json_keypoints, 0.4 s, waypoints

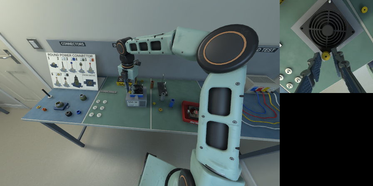R 381 397 150, -1 0 -100, -8 -100 0, 28. Camera -6 166 589, 64 27 -72, 38 -92 0
{"arm": {"points": [382.1, 397.2, 270.5, 383.2, 421.5, 150.5, 379.3, 373.5, 150.4]}}

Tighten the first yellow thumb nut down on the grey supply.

{"arm": {"points": [382.3, 396.6, 270.2, 372.5, 410.2, 150.3, 389.5, 384.0, 150.0]}}
